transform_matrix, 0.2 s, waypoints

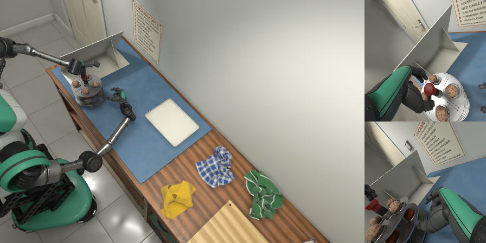R 620 52 106, -45 86 -24, 89 46 0, 30, tips 15 15 125, 15 78 126, 6 44 74, -10 40 66, -21 39 60. L 531 153 230, 2 3 -100, -37 -93 -4, 56, tips 15 -12 124, 24 -82 126, 6 -83 125, -10 -40 66, -21 -39 60. Base. Camera 227 -820 1354, 42 31 -85, 74 -65 13
right matrix: -0.109 0.886 -0.452 0.620 0.217 0.464 0.859 0.052 0.970 -0.005 -0.243 0.106; gripper: 0.030; thumb: 0.015 0.015 0.125; index: 0.015 0.078 0.126; middle: 0.006 0.044 0.074; ring: -0.010 0.040 0.066; little: -0.021 0.039 0.060
left matrix: 0.929 -0.370 0.019 0.531 -0.370 -0.928 0.032 0.153 0.006 -0.037 -0.999 0.230; gripper: 0.056; thumb: 0.015 -0.012 0.124; index: 0.024 -0.082 0.126; middle: 0.006 -0.083 0.125; ring: -0.010 -0.040 0.066; little: -0.021 -0.039 0.060
base: 0.000 0.000 0.000

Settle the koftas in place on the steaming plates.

right matrix: -0.109 0.886 -0.451 0.620 0.217 0.464 0.859 0.052 0.970 -0.005 -0.243 0.106; gripper: 0.031; thumb: 0.015 0.016 0.125
left matrix: 0.929 -0.370 0.018 0.530 -0.371 -0.928 0.033 0.153 0.005 -0.037 -0.999 0.245
